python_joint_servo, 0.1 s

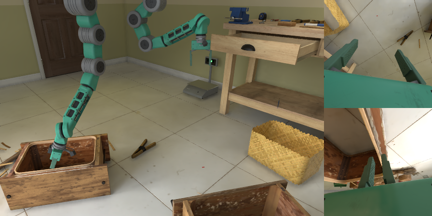R joints 70 -17 11 56 -20 -44 85, 29 -542 241, -21 -35 -91, 86 -51 0, 19. L joints 25 -51 63 106 120 152 -136, 286 356 705, 8 -2 -100, -75 -66 -5, 104. Torso joints 71. Base. Camera 1165 -766 1067, -67 61 -43, 67 74 0
right.servo_j([1.223, -0.304, 0.193, 0.979, -0.343, -0.772, 1.477])
right.gripper.move(0.019)
left.servo_j([0.441, -0.895, 1.107, 1.849, 2.093, 2.653, -2.380])
left.gripper.move(0.104)
torso.move(0.071)
base.move(0.000, 0.000, 0.000)

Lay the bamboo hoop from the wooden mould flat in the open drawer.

right.servo_j([1.223, -0.303, 0.192, 0.978, -0.342, -0.770, 1.475])
left.servo_j([0.440, -0.895, 1.105, 1.850, 2.093, 2.652, -2.379])
